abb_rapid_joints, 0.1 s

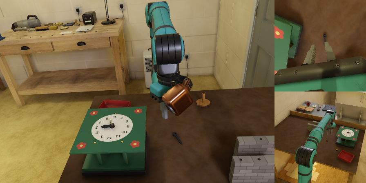R joints -9 9 84 0 87 -34, 745 114 1010, 0 0 -100, -68 73 0, 28. Base. Camera 1335 164 1453, -83 -21 -51, -19 98 -10
MoveAbsJ [-9.5,9.3,83.6,-0.2,86.8,-33.7], vmax, fine, tool0;
g_MoveTo 27.6;
Set_base [0.0,0.0,0.0];

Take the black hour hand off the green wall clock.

MoveAbsJ [-5.7,11.6,75.4,-0.1,92.7,-57.0], vmax, fine, tool0;
